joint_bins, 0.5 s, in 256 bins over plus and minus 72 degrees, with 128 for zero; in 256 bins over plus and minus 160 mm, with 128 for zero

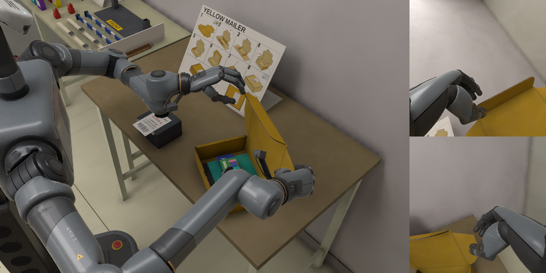R joints 32 77 -27 106 81 -36 64, 668 -272 1053, 21 73 -64, 96 -27 1, 27, tips 17 25 124, 25 69 125, 6 68 125, -15 69 121. L joints 45 41 -55 119 -22 -64 87, 609 -12 1116, 76 -27 -59, -62 1 -79, 27, tips 17 -25 124, 25 -69 124, 6 -68 124, -14 -68 121. Torso joints 629. Base. Camera 278 -810 1833, 20 67 -72, 96 -29 0

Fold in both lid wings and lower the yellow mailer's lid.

128 128 128 128 128 128 128 72 128 128 128 128 128 128 128 128 128 128 128 128 110 147 150 144 164 136 137 71 128 128 128 128 128 128 128 128 128 128 128 128 127 128 128 128
